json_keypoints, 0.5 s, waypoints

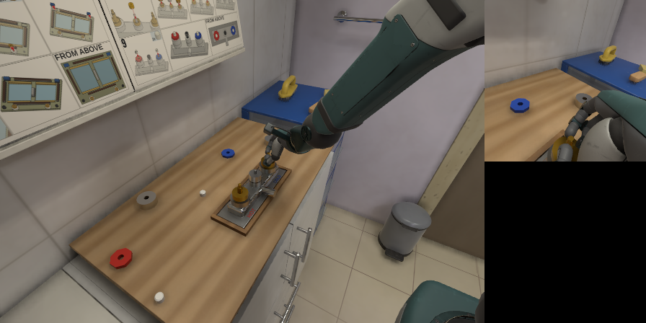R 514 -280 131, 47 18 -86, 36 -93 0, 2, tips 18 37 102, 19 64 104, 6 43 70. Base. Camera 268 228 553, 43 -67 -61, -85 -52 -2
{"arm": {"points": [457.6, -301.7, 234.9, 510.1, -269.9, 131.2, 518.1, -290.7, 131.3], "thumb": [17.5, 36.7, 101.6], "index": [19.0, 64.2, 103.8], "middle": [6.4, 43.5, 70.5]}, "base": [0.0, 0.0, 0.000]}

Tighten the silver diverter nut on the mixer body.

{"arm": {"points": [496.9, -254.5, 273.6, 494.7, -224.1, 155.3, 527.8, -255.2, 155.4], "thumb": [16.3, 19.1, 106.5], "index": [15.8, 75.3, 107.5], "middle": [6.4, 43.5, 74.3]}}
